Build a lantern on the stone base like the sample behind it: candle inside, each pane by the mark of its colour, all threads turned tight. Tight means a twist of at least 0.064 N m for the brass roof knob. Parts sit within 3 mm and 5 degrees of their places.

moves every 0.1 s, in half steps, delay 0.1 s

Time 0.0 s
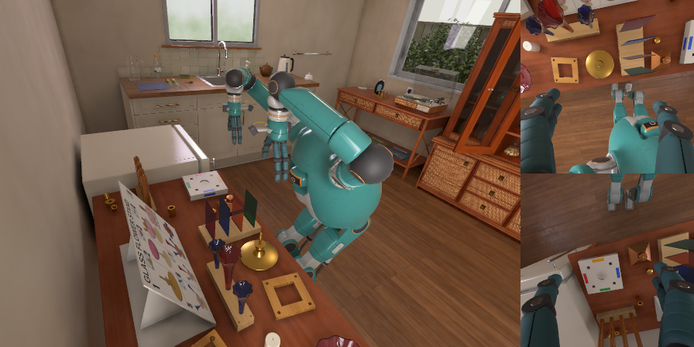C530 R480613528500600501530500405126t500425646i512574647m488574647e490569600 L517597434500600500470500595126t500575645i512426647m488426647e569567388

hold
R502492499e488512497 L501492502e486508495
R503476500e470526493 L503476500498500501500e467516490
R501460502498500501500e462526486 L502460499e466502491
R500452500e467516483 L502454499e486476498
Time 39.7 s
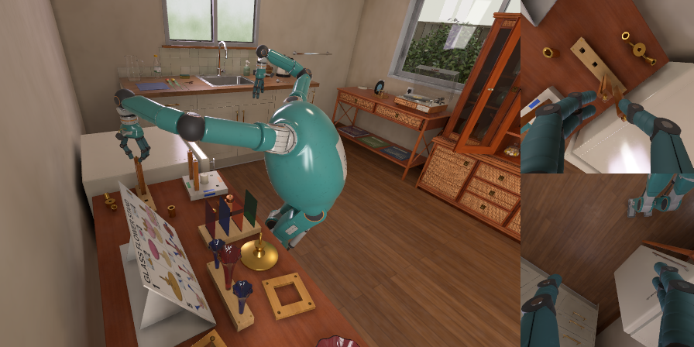C530 R509601669501600500472500404126t500425646i512574647m488574647e576573682 L385633497500600500403501525031t500525646i512477646m488476646e451582463

hold
L497506500
L497516500
L498532501
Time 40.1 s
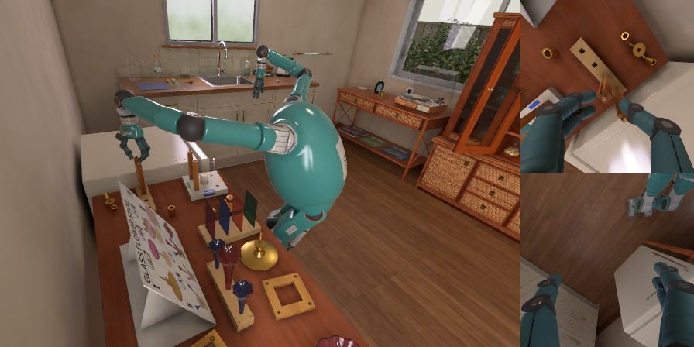C530 R509601669501600500472500404126t500425646i512574647m488574647e576573682 L385634497500600500403500525031t500525646i512477646m488476646e451583463

L500542500
L500538500
L500526500
L500514500
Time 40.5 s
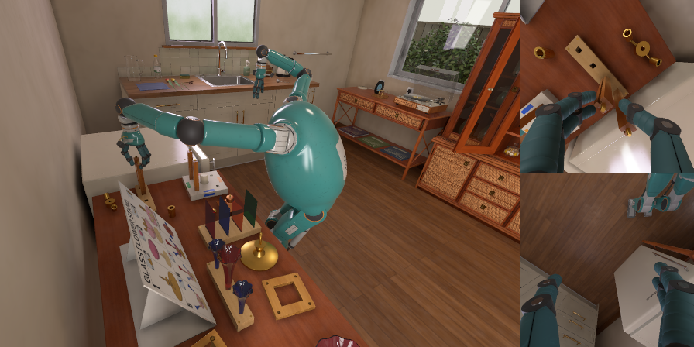C530 R509601669501600500472500404126t500425646i512574647m488574647e576573682 L385642497500600500403501525031t500525646i512477646m488476646e450586462

hold
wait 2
Lt500495500i500504501m500504501
hold
Lt500495500i500505500m500504500
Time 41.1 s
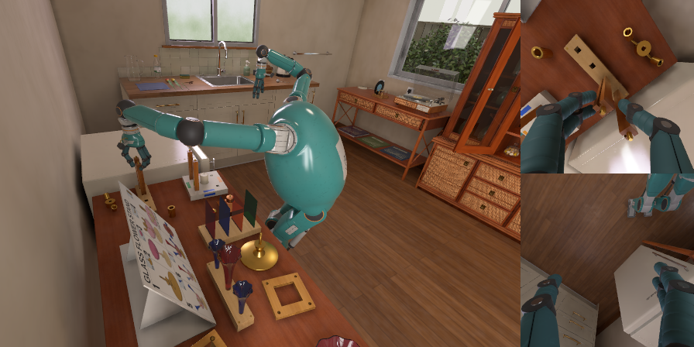C530 R509601669501600500472500404126t500425646i512574647m488574647e576573682 L385642497500600500403500525028t500523646i512478647m488478647e451586462

Lt500495500i500506500m500506500
Lt500495500i500506500m500506500
Lt500495500i500505500
Lt500499500i500501500m500501500
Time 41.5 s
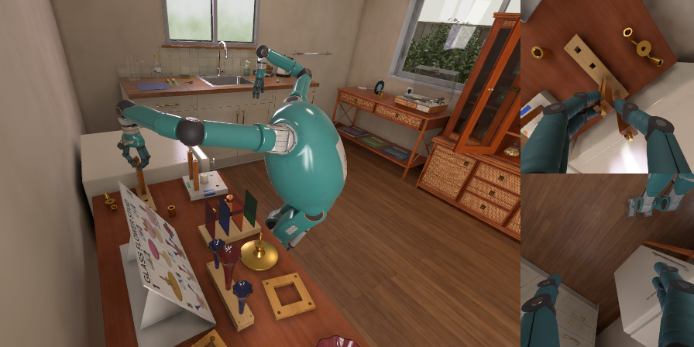C530 R509601669501600500472500404126t500425646i512574647m488574647e576573682 L385642497500600500403500525017t500517646i512484647m488483647e451586462

Lt500495498i500504498m500504498
Lt500490496i500508497m500508497
Lt500486494i500511496m500511496
Li500510496m500510496
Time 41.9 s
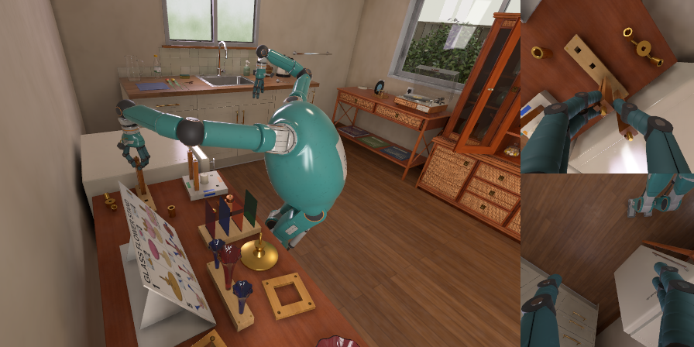C530 R509601669501600500472500404126t500425646i512574647m488574647e576573682 L385642497500600500403500525015t500516645i512485647m488484647e451586462

Li500510496m500510496
hold
hold
L500486500
L500468500
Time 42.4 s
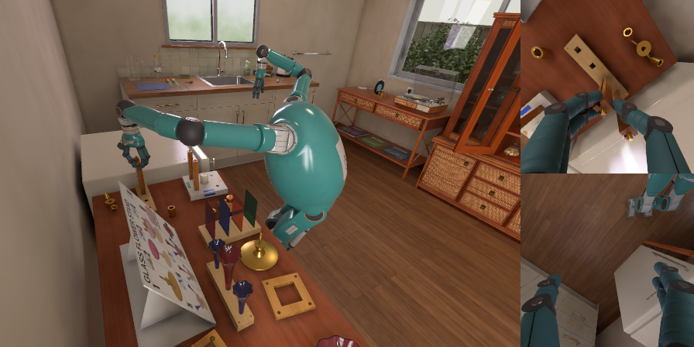C530 R509601669501600500472500404126t500425646i512574647m488574647e576573682 L385642497501600500403501525014t500516645i512485646m488485646e451586462

L502444503501510502500
L507430510501520502500
L519422528498532501500
L534428552497542500500
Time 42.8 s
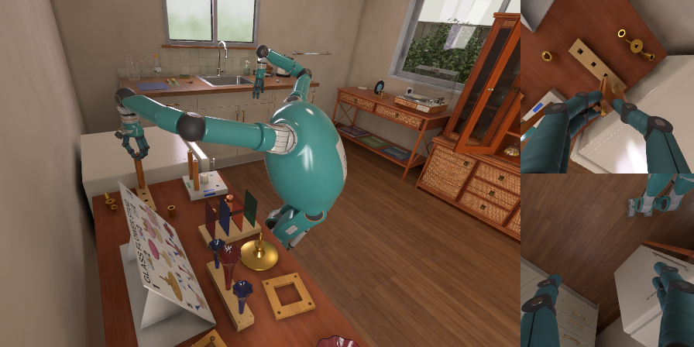C530 R509601669501600500472500404126t500425646i512574647m488574647e576573682 L386630498500600500406500535014t500516645i512485646m488485646e451582463

L551450577499550498500
L560474592500552500500e499480516
L566490600500552500500e497484520
L567498602499552498500
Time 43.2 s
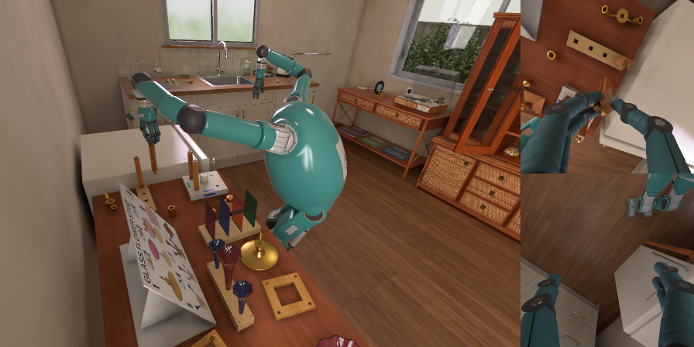C530 R509601669501600500472500404126t500425646i512574647m488574647e576573682 L397620516499600499425500566014t500516645i512485646m488485646e451577466

L567502602499554498500
L569500601500554500500
L577498592502552499500
L589500578500552497500
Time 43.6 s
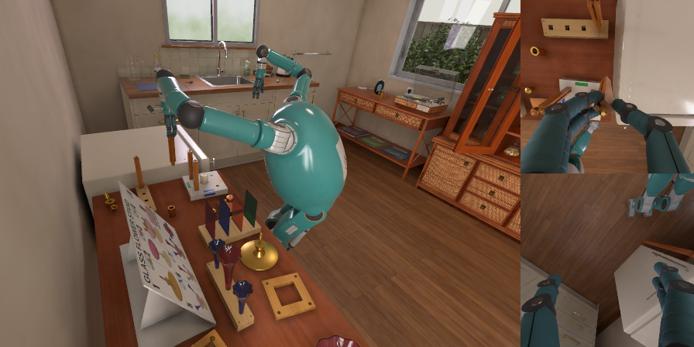C530 R509601669501600500472500404126t500425646i512574647m488574647e576573682 L412620538499600499457501590014t500516645i512485646m488485646e449575473

L603500553499552498500
L612502525500552500500e507488490
L617506499502552499500e513488470
L615516483500552497500
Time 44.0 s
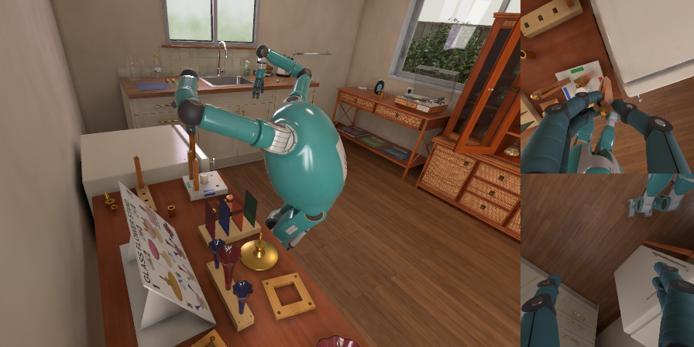C530 R509601669501600500472500404126t500425646i512574647m488574647e576573682 L434621547499600499494501600014t500516645i512485646m488485646e449574476

L595536480499548498500
L571554484499540498500
L538558491500530497500
L515548496500520497500
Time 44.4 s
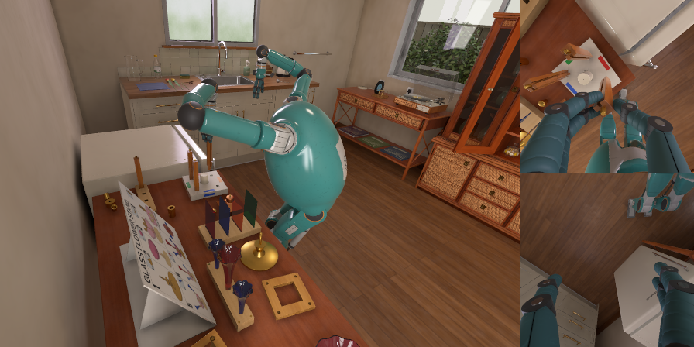C530 R509601669501600500472500404126t500425646i512574647m488574647e576573682 L453629544499600498528502596014t500516645i512485646m488485646e450575470

L503528498
hold
hold
hold
L498500501
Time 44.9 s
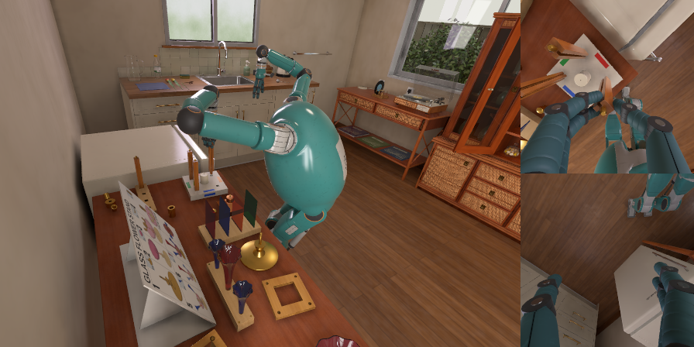C530 R509601669501600500472500404126t500425646i512574647m488574647e576573682 L454634544500600499533501594014t500516645i512485646m488485646e449579470

L500504503
L500514503
L500522503
L500524500
